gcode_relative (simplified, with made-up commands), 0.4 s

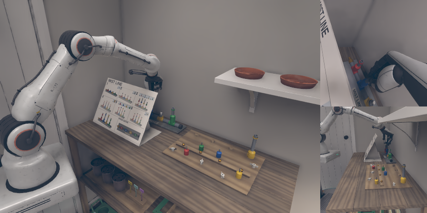R 746 289 155, 3 2 -100, 61 79 3, 4, tips 21 53 176, 34 78 178, 9 80 178, -14 61 80, -31 59 72. Base. Camera 110 -727 639, 52 74 -41, 82 -57 2

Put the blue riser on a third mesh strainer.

G91 G1 X1.1 Y0.6 Z-2.3 A0.0 B0.0 C-5.0 S0.0
